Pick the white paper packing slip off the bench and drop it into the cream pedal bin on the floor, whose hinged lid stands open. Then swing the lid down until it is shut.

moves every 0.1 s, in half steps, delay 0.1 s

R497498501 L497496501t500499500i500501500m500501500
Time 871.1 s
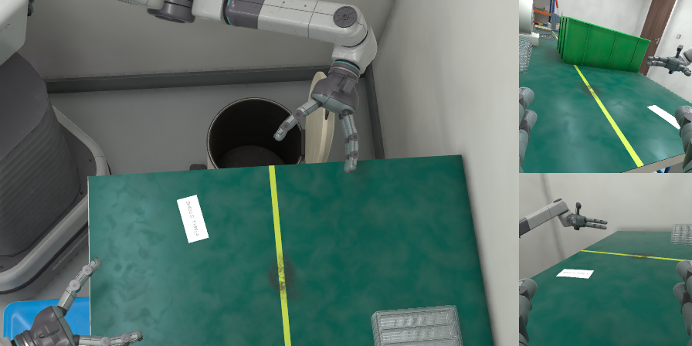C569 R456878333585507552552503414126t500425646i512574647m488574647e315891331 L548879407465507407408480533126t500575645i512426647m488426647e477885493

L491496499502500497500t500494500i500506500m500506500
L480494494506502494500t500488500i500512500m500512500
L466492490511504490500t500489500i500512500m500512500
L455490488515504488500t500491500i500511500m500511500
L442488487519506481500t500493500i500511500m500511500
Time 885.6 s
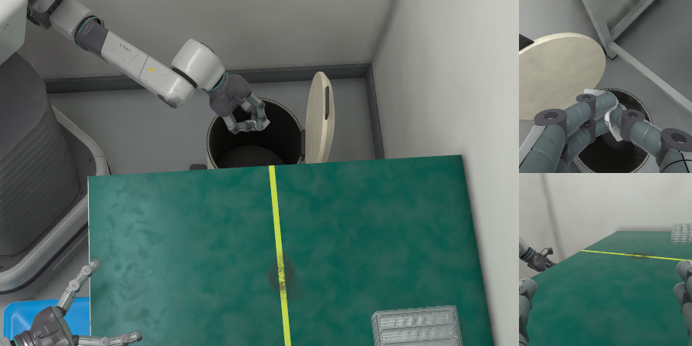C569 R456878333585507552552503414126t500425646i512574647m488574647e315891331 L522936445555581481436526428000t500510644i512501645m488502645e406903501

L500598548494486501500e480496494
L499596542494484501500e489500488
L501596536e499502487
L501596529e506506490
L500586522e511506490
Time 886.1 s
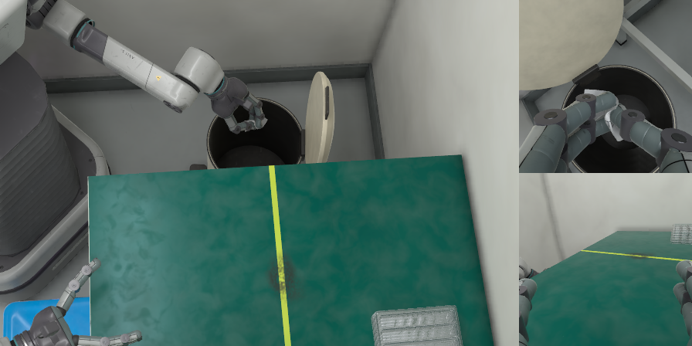C569 R456878333585507552552503414126t500425646i512574647m488574647e315891331 L523963457556581484444523420000t500510644i512501645m488502645e402902499

L499574513e513508487
L498552506e511506486
L498536503e510504488
L499516502e507502493
L500504500
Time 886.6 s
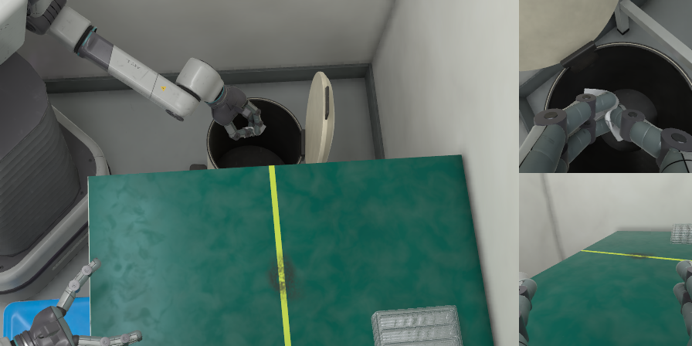C569 R456878333585507552552503414126t500425646i512574647m488574647e315891331 L523981460556581484444523420000t500510644i512501645m488502645e404903497

hold
hold
Lt500472483i500522486m500519488
Lt500484491i500509494m500506495
Lt500510500i500481501m500479502
Lt500529501i500462501m500461502
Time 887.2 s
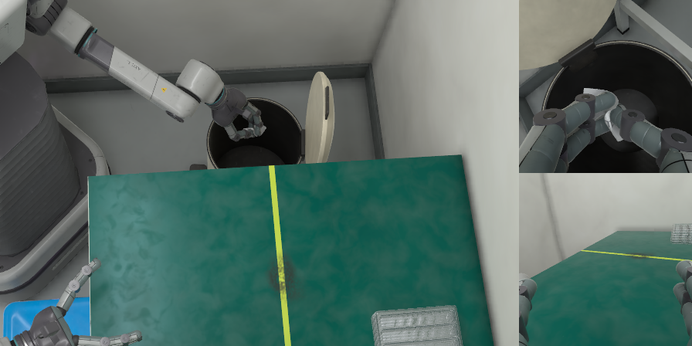C569 R456878333585507552552503414126t500425646i512574647m488574647e315890331 L523982460556581484444523420000t500510644i512500645m488501645e404903496

Lt500534502i500462501m500461502
Lt500523501i500472500m500473500
Lt500509500i500488499m500488499
Li500496500m500496500
hold
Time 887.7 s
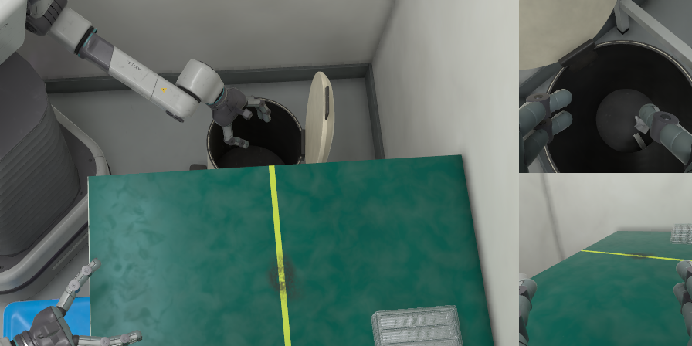C569 R456878333585507552552503414126t500425646i512574647m488574647e315890331 L523982460556581484444523420064t500541645i512460646m488460646e404903496

hold
hold
hold
hold
hold
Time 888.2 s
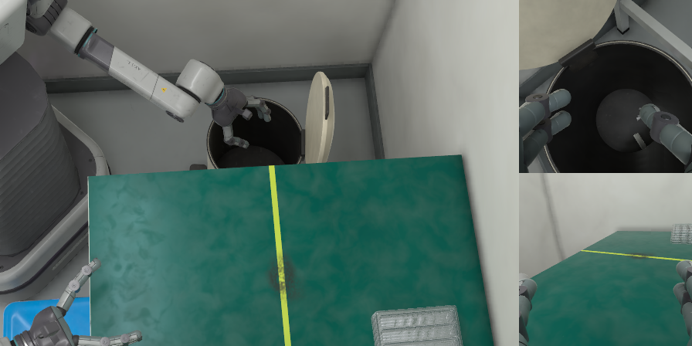C569 R456878333585507552552503414126t500425646i512574647m488574647e315890331 L523982460556581484444523420064t500541645i512460646m488459647e404903496

hold
hold
hold
hold
hold
L507486500507502497500
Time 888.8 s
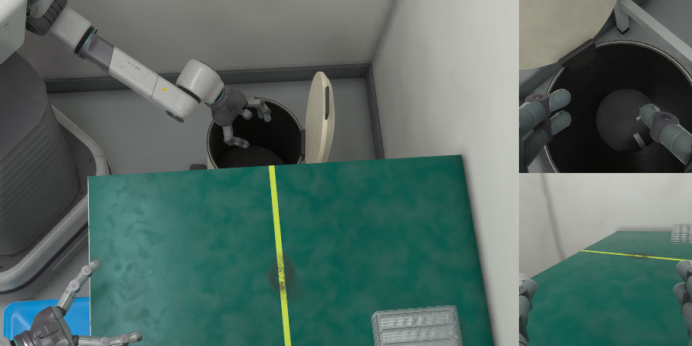C569 R456878333585507552552503414126t500425646i512574647m488574647e315890331 L523982460556581484444523420064t500541645i512460646m488459647e404903496

L513472499513506494500
L522454495520512491500
L528440494526518488500
L536424492534520484500
L540414492541524481500e527502513
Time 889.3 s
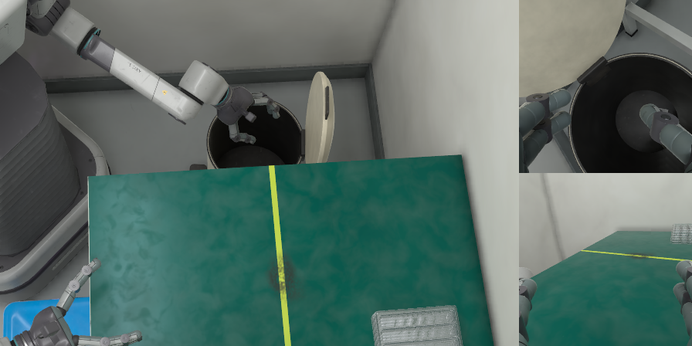C569 R456878333585507552552503414126t500425646i512574647m488574647e315890331 L528972459561579492439540431064t500541645i512460646m488459647e406903496

L543406492543526480500e537502521
L542408494543524480500e540500523
L543410492543524480500
L543414492543526480500
L538430493542526482500
